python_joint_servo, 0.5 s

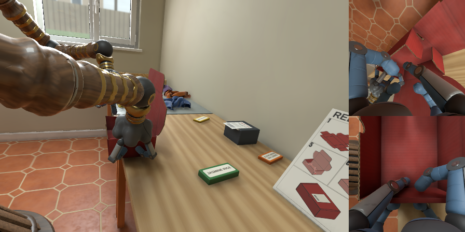R joints 56 61 -111 101 78 -55 90, 594 -104 20, 0 49 -87, 71 -62 -34, 16, tips 0 -1 179, 34 0 132, 0 34 132, -34 0 132. L joints 68 51 -104 121 59 -71 -39, 552 93 108, 14 -48 -87, 8 88 -47, 14, tips 0 0 178, 34 0 132, 0 -34 132, -34 0 132. Torso joints 406. Base. Camera 495 -755 380, 35 88 -31, 94 -34 10
right.servo_j([0.984, 1.072, -1.929, 1.762, 1.359, -0.968, 1.567])
right.gripper.move(0.016)
right.move_thumb(0.000, -0.001, 0.179)
right.move_index(0.034, 0.000, 0.132)
right.move_middle(0.000, 0.034, 0.132)
right.move_ring(-0.034, 0.000, 0.132)
left.servo_j([1.193, 0.889, -1.819, 2.112, 1.038, -1.239, -0.684])
left.gripper.move(0.014)
left.move_thumb(0.000, 0.000, 0.178)
left.move_index(0.034, 0.000, 0.132)
left.move_middle(0.000, -0.034, 0.132)
left.move_ring(-0.034, 0.000, 0.132)
torso.move(0.406)
base.move(0.000, 0.000, 0.000)

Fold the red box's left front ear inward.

right.servo_j([0.979, 1.065, -1.936, 1.754, 1.352, -0.965, 1.568])
right.gripper.move(0.023)
right.move_thumb(0.000, -0.009, 0.183)
right.move_index(0.035, 0.000, 0.132)
right.move_ring(-0.034, -0.001, 0.132)
left.servo_j([1.190, 0.890, -1.816, 2.110, 1.044, -1.240, -0.685])
left.move_middle(0.000, -0.034, 0.133)
